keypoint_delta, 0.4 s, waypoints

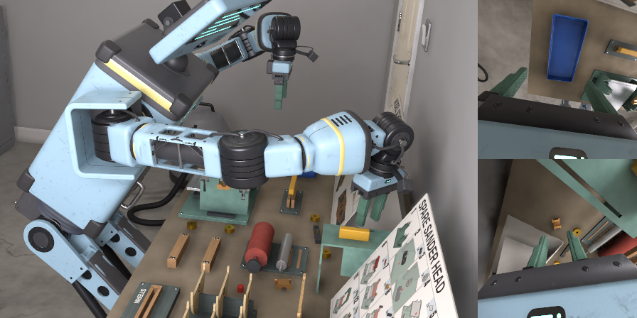R 312 635 1238, -8 99 11, -81 0 -59, 37. L 146 540 1789, 0 100 0, -18 0 -98, 110. Base. Camera 752, 2 38 92, 100 -4 0

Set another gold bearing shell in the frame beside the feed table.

R493601517497499501497499502 L500500500 B500500500
